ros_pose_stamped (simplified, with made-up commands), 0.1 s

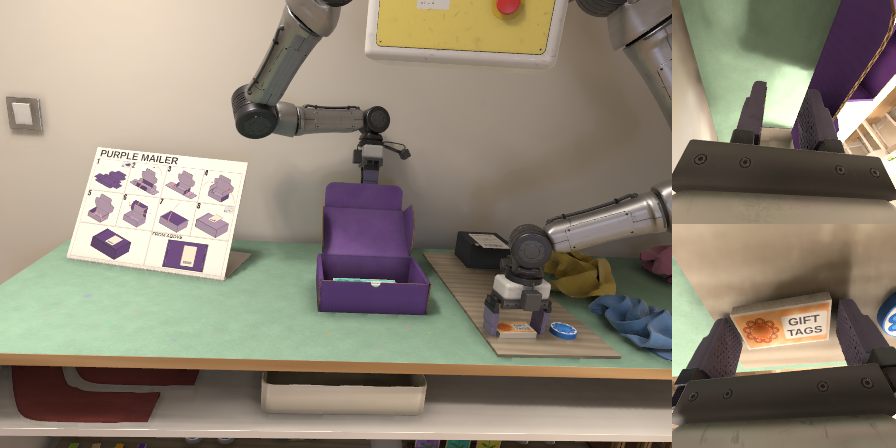R 21 -188 25, 0 -1 -100, 38 -92 1, 94. L 324 188 215, -24 -7 -97, -92 -30 25, 34. Base. Camera -879 -10 466, 93 22 -29, 25 -97 7
right_pose: {position: {x: 0.0210, y: -0.1879, z: 0.0249}, orientation: {x: 0.981, y: 0.196, z: -0.003, w: 0.005}}
right_gripper: {position: 0.0939}
left_pose: {position: {x: 0.3243, y: 0.1883, z: 0.2147}, orientation: {x: 0.803, y: -0.582, z: -0.078, w: 0.099}}
left_gripper: {position: 0.0337}
base: {forward: 0.0000, left: 0.0000, turn_left: 0.000}

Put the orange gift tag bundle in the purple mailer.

right_pose: {position: {x: 0.0207, y: -0.1879, z: 0.0249}, orientation: {x: 0.981, y: 0.196, z: -0.003, w: 0.005}}
right_gripper: {position: 0.0539}
left_pose: {position: {x: 0.3245, y: 0.1882, z: 0.2148}, orientation: {x: 0.803, y: -0.582, z: -0.078, w: 0.099}}
base: {forward: 0.0000, left: -0.0001, turn_left: 0.000}
